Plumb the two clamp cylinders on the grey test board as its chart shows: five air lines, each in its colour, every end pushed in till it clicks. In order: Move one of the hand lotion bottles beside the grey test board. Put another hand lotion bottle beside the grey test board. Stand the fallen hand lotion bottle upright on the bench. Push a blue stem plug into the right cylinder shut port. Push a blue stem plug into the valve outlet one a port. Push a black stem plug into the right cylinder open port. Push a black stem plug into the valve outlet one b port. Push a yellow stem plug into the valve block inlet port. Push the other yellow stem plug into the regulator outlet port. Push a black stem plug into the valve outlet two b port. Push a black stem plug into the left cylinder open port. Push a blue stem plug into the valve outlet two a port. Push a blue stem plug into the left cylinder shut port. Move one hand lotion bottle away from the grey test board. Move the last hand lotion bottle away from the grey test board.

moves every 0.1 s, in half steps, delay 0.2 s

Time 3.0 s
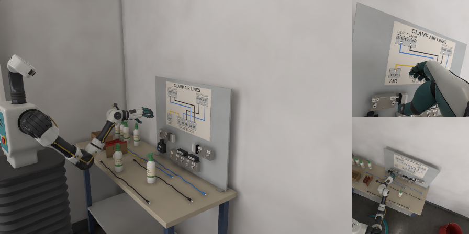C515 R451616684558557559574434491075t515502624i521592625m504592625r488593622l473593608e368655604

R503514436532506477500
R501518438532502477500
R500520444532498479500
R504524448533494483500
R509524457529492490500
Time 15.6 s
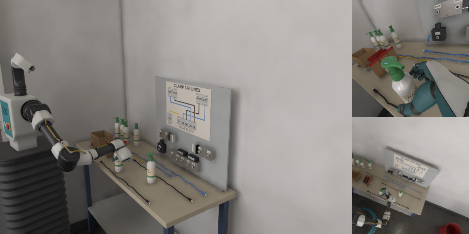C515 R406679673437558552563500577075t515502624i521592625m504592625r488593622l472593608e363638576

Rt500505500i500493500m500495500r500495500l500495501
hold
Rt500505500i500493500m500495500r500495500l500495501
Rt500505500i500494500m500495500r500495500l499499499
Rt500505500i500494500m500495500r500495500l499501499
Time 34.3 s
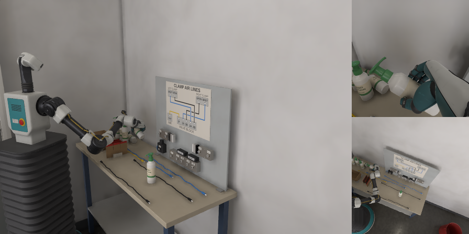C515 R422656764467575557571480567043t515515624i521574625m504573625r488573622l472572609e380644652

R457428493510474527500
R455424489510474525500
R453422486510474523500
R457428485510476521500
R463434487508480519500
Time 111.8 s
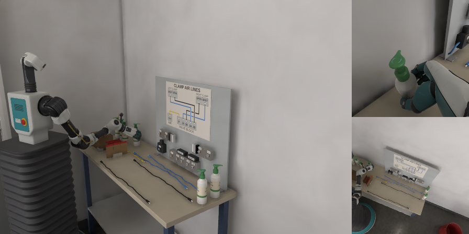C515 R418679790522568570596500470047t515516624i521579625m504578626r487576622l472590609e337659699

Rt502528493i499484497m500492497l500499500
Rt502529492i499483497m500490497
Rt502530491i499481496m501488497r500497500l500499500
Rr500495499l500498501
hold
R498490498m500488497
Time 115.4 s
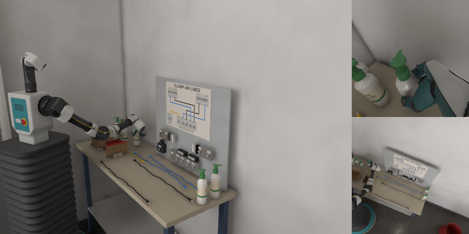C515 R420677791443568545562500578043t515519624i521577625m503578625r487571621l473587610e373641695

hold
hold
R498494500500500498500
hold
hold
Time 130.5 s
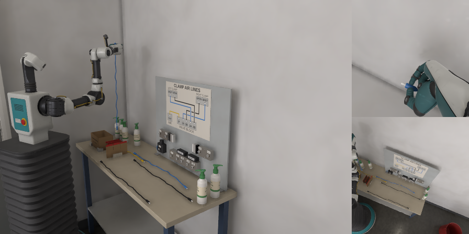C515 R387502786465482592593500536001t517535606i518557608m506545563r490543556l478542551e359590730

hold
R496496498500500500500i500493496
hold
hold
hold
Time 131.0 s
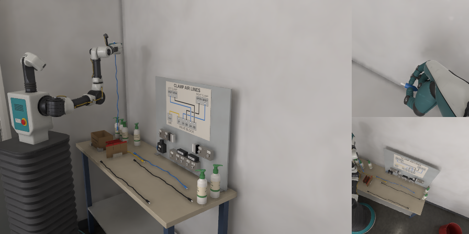C515 R386502786463483591593500537001t517535607i518557609m506545563r490543556l478542551e360589730

R494498498
hold
hold
hold
R496496498
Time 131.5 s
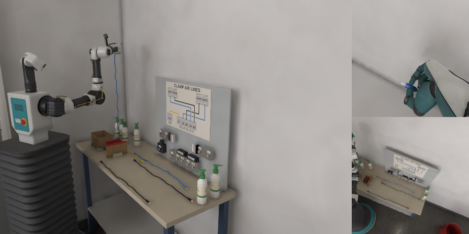C515 R386502786463483591593500537001t517535607i518557609m506545563r490543556l478542551e360589730

hold
hold
hold
hold
hold
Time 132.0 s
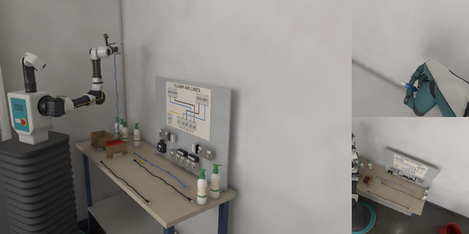C515 R386502786463483591593500537001t517535607i518557609m506545563r490543556l478542551e360589730

hold
hold
hold
hold
hold
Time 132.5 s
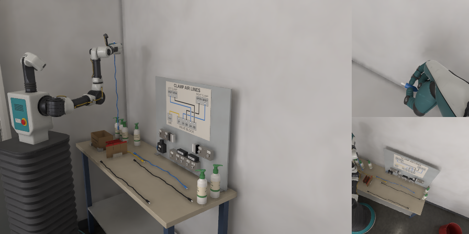C515 R386502786463483591593500537001t517535607i518557609m506545563r490543556l478542551e360589730

hold
hold
hold
hold
hold
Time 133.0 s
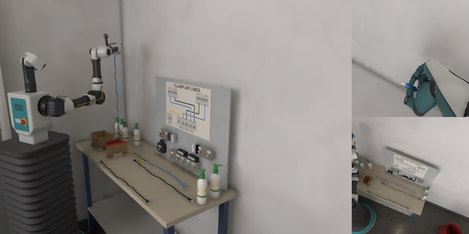C515 R386502786463483591593500537001t517535607i518557609m506545563r490543556l478542551e360589730

hold
hold
hold
B499499500
B497497501
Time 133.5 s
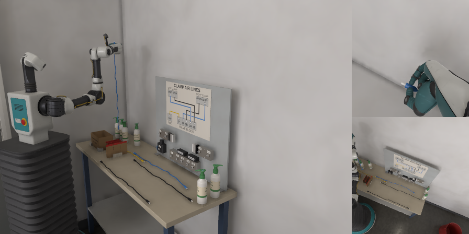C515 R386502786463483591593500537001t517535607i518557609m506545563r490543556l478542551e360589730

B495494502
B492490503
B490487504
B488484505
B485481506
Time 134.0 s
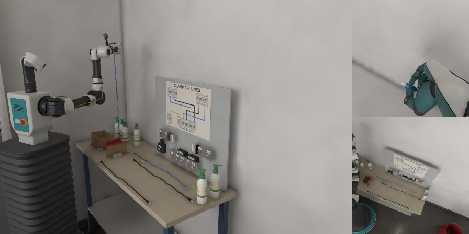C515 R387502782463483591593499538001t517535607i518557609m506545563r490543556l478542551e362589726

B482478507
B481476508
B479473508
B477470509
B475468510
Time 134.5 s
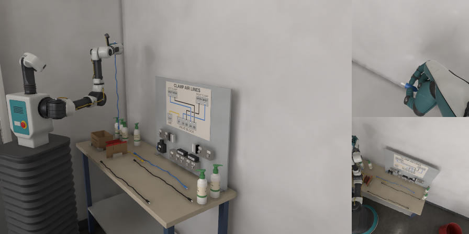C515 R390502771460483590592499540001t517535607i518557609m506545563r490543556l478542551e366589714

B473467511
Rt500507496 B472465511
B471463512
B470462512
B469460512
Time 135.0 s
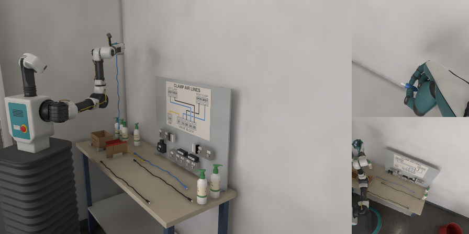C515 R395502755457483589590499544001t516535606i518557609m506545563r490543556l478542551e374589697

B468459513
B467458513
B467458513
B468459513
B467459513
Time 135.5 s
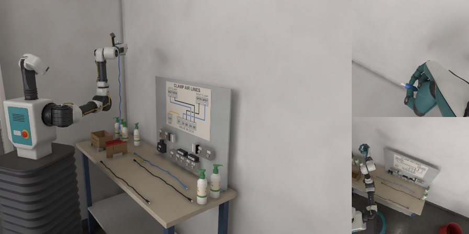C515 R403502735453482586588500548001t516535606i518557609m506545563r490543556l478542551e384589676

B467459513
B468459513
B469460513
B470461512
B470462512
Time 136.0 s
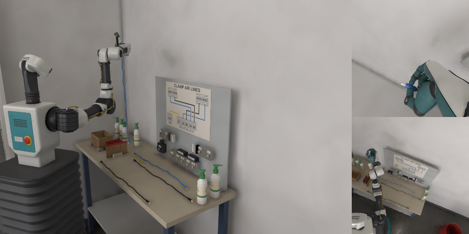C515 R411502716449483584585499552001t516535606i518557609m506545563r490543556l478542551e395589657

B471463511
B473466511
B474467510
B476470510
B478472509
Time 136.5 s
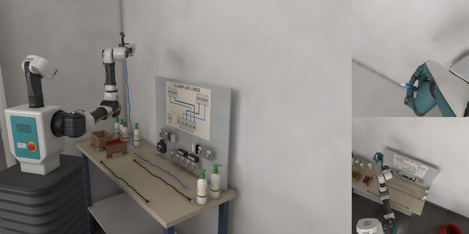C515 R419502700445483582583499555001t516535606i518557608m506545563r490543556l478542551e405589639

B480474508
B482477507
B484480506
B486483505
B488486505
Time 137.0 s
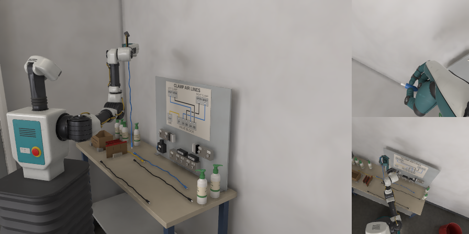C515 R425502689443483580582500558001t516535606i518557609m506545563r490543556l478542551e413589628

B491489504
B494492503
B496495501
hold
hold
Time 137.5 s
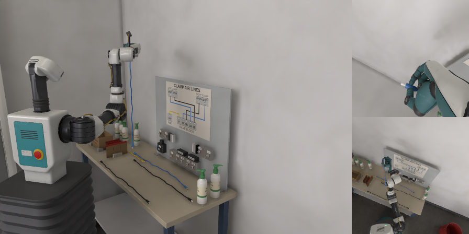C515 R428502684442483580581500559001t516535606i518557609m506545563r490543556l478542551e416589623

hold
hold
hold
hold
hold
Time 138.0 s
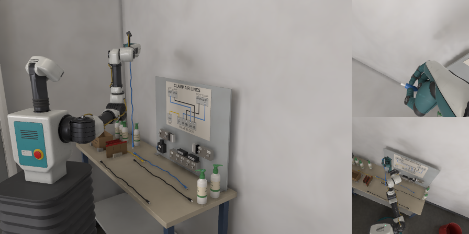C515 R428502684442483580581499559001t516535606i518557609m506545563r490543556l478542551e416589623

hold
hold
hold
hold
hold
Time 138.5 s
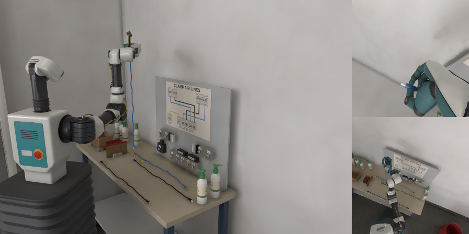C515 R428502684442483580581500559001t516535606i518557609m506545563r490543556l478542551e416589623

hold
hold
hold
hold
hold
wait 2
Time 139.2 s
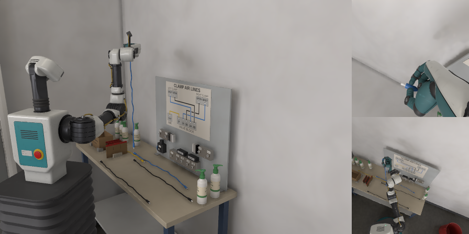C515 R428502684442483580581500559001t516535606i518557609m506545563r490543556l478542551e416589623

hold
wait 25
R487518483
R479542468
R478566452
R483578439t502508496
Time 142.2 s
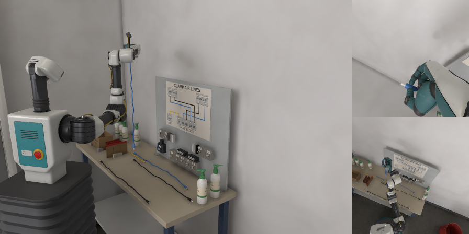C515 R426506681442483580581500559001t516535606i518557609m506545563r490543556l478542551e415594623

R495586432500502500500t503510495i502491495
R509590433500502502500t502511494i502490494
R531590439498502500500t502512493i502489493
R548584450496504496500t502514492i502488492
R561576461489514493500i503487492
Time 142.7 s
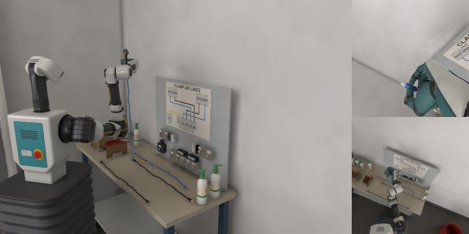C515 R427528666444482581582501557001t517536606i518557608m506545563r490543556l478542551e420617617

R564564471483524491500
R558552477479530490500t503513493i498488492
R553542480479532490500t503513492i502487492
R551538480477534492500
R553538480478534496500
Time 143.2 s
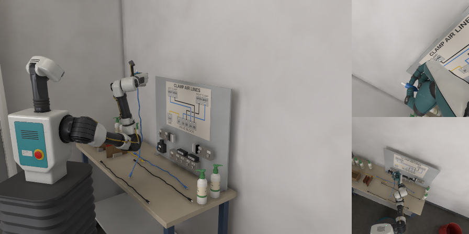C515 R444545659461497592592501540000t517536606i519557608m506545563r490543556l478542551e435627605

R557542480476534498500
R559548481476534500500
R561554481478536502500
R561560483480536502500
R563564485480536500500
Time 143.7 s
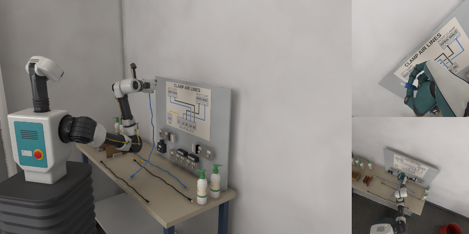C515 R461558655489517598599504510000t517536606i522557609m506545563r490543556l478542551e436630603

R563566485478536500500
R565570483478536498500
R565572481480536496500t503514492
R565574479479536494500t503512494i499488493
R561574479479534492500t503510495i499489493
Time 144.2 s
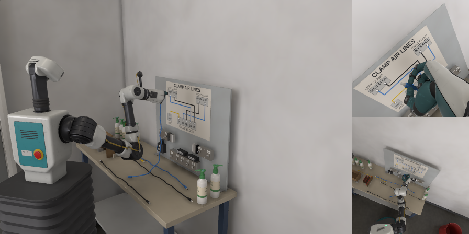C515 R479577650519534592598502479000t517536606i522557609m506545563r490543556l478542551e439639595

R561574479477532490500t503512494
R561576481475532490500t503511495i501490494
R561576479473530492500t503512493i502489493
R561578481473530494500t503513492i502488492
R562580477471530494500t503512493i501489493
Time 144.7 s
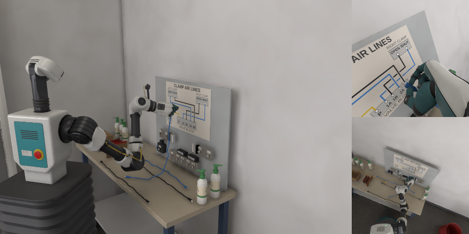C515 R497598645546549574588488454000t518536607i520557609m506545563r490543556l478542551e441647583

R560580477472528496500t502510495i500490494
R558580473472528498500t502506497i499493496l501500499
R558582469470528498500
R555580466470528498500i500494497
R555578464470528500500
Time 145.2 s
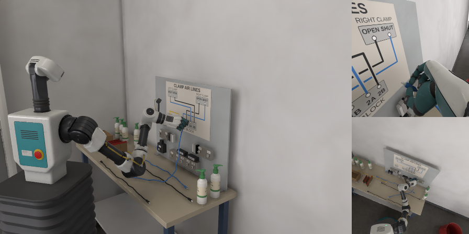C515 R514620638563563546574472439001t518535607i518557608m506545563r490543556l478542550e443650575

R553578458470528500500
R550578452470528500500
R546578446470526502500
R542574445470526502500
R536564445472524502500
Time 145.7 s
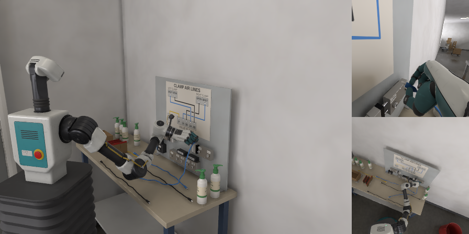C515 R528641626569571512559455433001t518535607i518557609m506545563r490543556l478542550e445650571

R526552452476520502500
R519536460482516501500
R510524471488512501500
R505510484
hold
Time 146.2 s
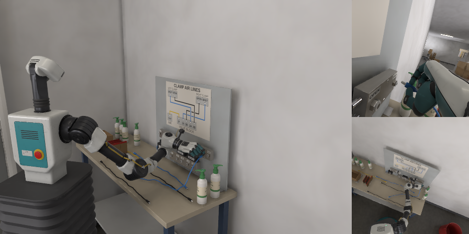C515 R535654613568572487548443434001t518535607i518557609m506545563r490543556l478542550e446650571

hold
hold
hold
hold
R496496498t500507496l500500501
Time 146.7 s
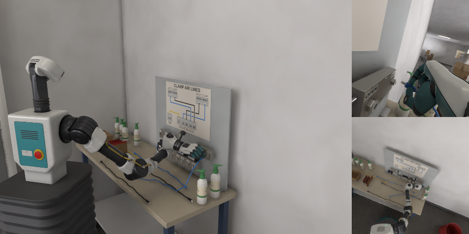C515 R535655613568572486548442434001t518535607i518557609m506545563r490543556l478542550e447650570

hold
hold
hold
hold
hold
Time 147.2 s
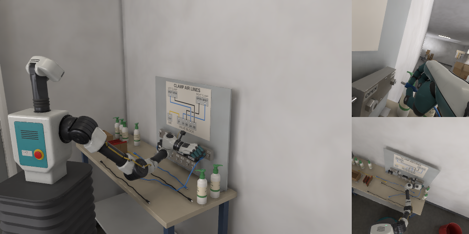C515 R535655613568572486548442434001t518535607i518557609m506545563r490543556l478542551e446650570

hold
R498496498
hold
hold
hold
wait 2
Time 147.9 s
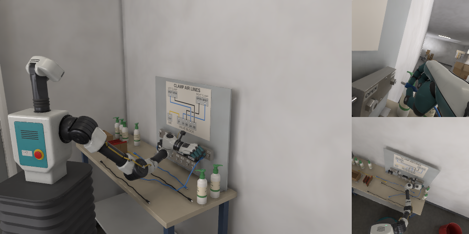C515 R535655613568572486548442434001t517535607i518557609m506545563r490543556l478542551e446650570

hold
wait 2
R506502504500502502500
R515506507
R515504509
R509500507
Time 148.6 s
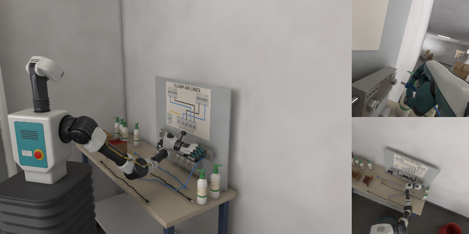C515 R537656614567573486548443433001t517535607i518557609m506545563r490543556l478542551e447649572

R502496504
R498494502
R496492502
R496492502
R498494502
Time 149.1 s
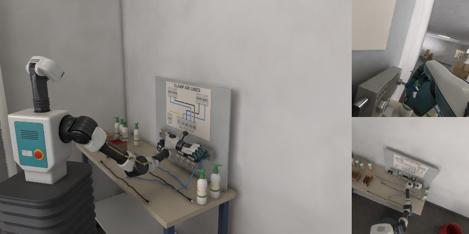C515 R538656615567573486548443433001t517535606i518557609m506545563r490543556l478542551e447647575

R500494502
hold
Rt501508496i502492496
Rt501510495i502491494
Rt502511494i502490493
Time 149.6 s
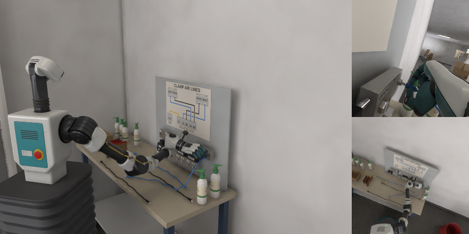C515 R539656615567573486548443433001t517535606i518557609m506545563r490543556l478542551e447647575

Rt502512494i502488493
R498494500t503518490i504483489
R500490500498496502500t503520487i504481486
R502488502t504521486i505480485
R504490506500500498500
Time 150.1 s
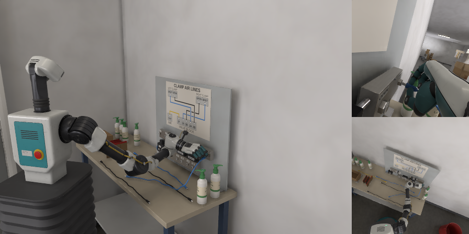C515 R539656616567573486549443434000t516536607i518557609m506545563r490543556l478542551e447647575

R507492508504506496500
R509494509505508492500
R509494509507510491500
R511494509507510489500
R511494511507510489500
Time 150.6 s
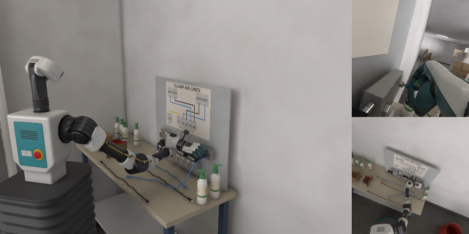C515 R540655617569571485544443431000t514537606i518557609m506545563r490543556l478542551e447645579

R511494511505508490500
R511494511506506494500
R511494507
R510494505
hold
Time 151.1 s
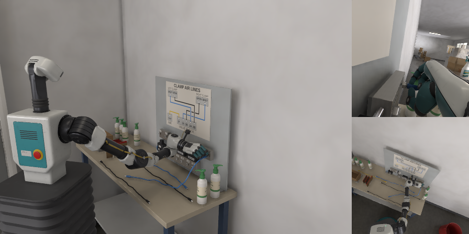C515 R541656618572568483536443426000t513537606i518557609m506545563r490543556l478542551e446642584

hold
R502494498t507519489i505480486
R494494494t506517490i504482487
R493496492t506516490i504483488
R494494494t504512493i503487492
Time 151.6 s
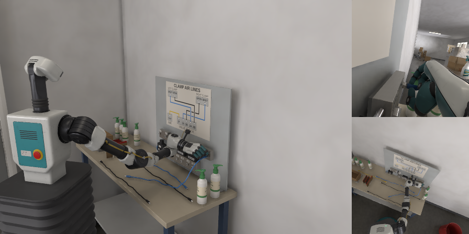C515 R541655618572568484536444426000t514537606i518557609m506545563r490543556l478542551e446643583

Rt501504498i501495498
Rt499499500i500501500
Rt499497500i499503500
Rt499495500i499506500
Rt501490501i499511499m500499505r500498503l501498502
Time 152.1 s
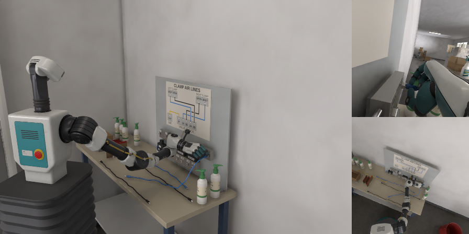C515 R540655617572568483536443426002t514535606i518558609m506545563r490543556l478542551e446643582

Rt502492501i499508499m500498507r500498506l500499503
Rt503497500i500503499m500498508r500500505l501498505
R496494498m500500506r500500503l500499503
R486488501r500500502
R476478504m500501502r500500502l500500502
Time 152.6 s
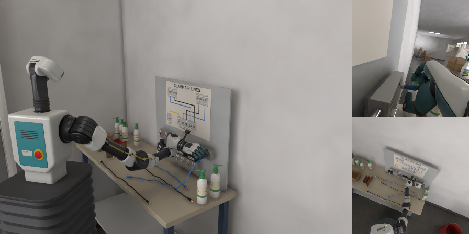C515 R540655617572568483536444426014t516526607i517567608m506543572r490542562l478540556e446643582

R466468505t501500500r500500502
R464466505m500500501r500500502
R474476504l500500502
R490488501r500499501
Rr500499501l501500501
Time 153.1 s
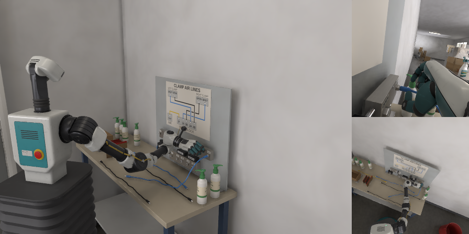C515 R534650618572567483536444426014t517527606i517567608m506544574r490541565l478539558e445645581

Rr500499501
hold
R488490501500498500500
R474484504500494504500
R464486507499486508500
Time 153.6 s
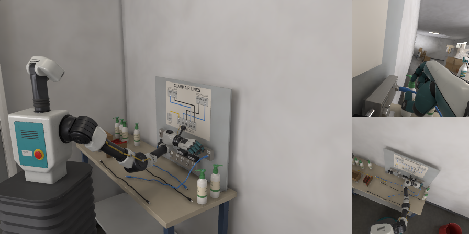C515 R534649619572568483536444426014t517527606i517567608m506544574r490540566l479540559e444645581

R464496505499478512500
R468508504497472514500
R472516504495466516500
R472518506495464516500
R470518506495464516500
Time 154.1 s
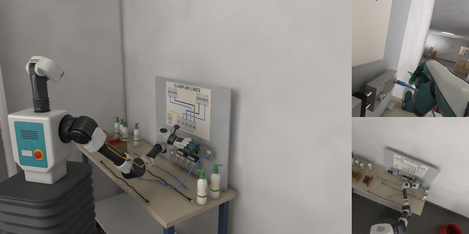C515 R526650621566575496556447436014t517527606i517567608m506544574r490540566l479540559e443652572

R466516507495464514500
R464514505495462514500
R462512505497462514500
R462510505497462514500
R460508505497462514500
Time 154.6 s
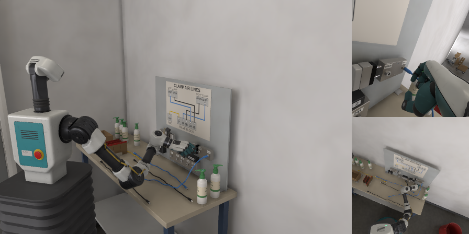C515 R518656623554583512580454460014t517527606i517567608m506544574r490540566l479540559e443657558

R458506505497464516500
R454504506497464516500
R446508508495464518500
R437514511493464519500
R429518512493466519500
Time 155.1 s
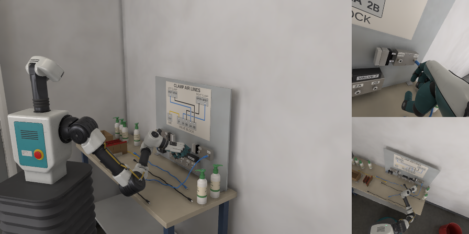C515 R506659625536590525593465490014t517527606i517567608m506544574r490540566l479540559e446656545

R421522512493466519500
R415524513493464519500
R411524511493464517500
R406522509493464517500
R404518509493464517500
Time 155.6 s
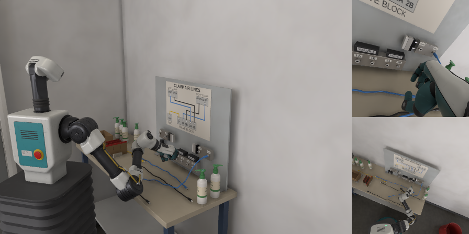C515 R486665628514595526596480521014t517527606i517567608m506544574r490540566l479540559e442659539

R404516507495464514500
R410512507497466512500
R424506504499472510500
R448502502501480508500
R474498502500490504500
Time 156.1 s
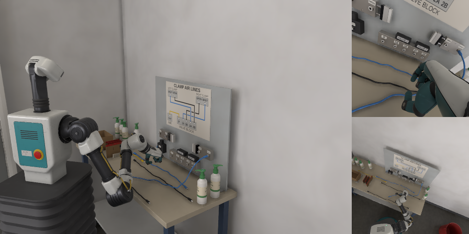C515 R463669630495597524587492548014t517527606i517567608m506544574r490540566l479540559e430666538

R492498503
hold
hold
hold
hold
hold
